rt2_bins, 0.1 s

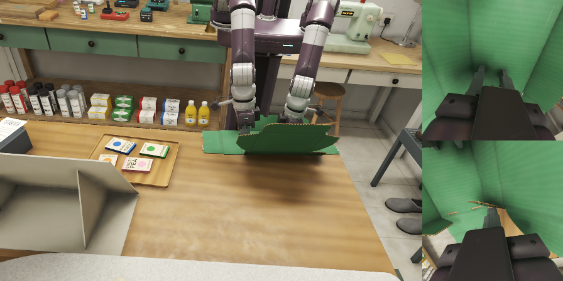R 597 -111 885, 12 16 -98, 99 7 14, 0. L 528 43 835, 0 0 -100, -100 -1 0, 36. Base. Camera 1343 -243 1473, -78 2 -62, -3 100 7

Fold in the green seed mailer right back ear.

0 129 138 124 123 125 128 255 128 128 128 128 128 128 157 128 128 128
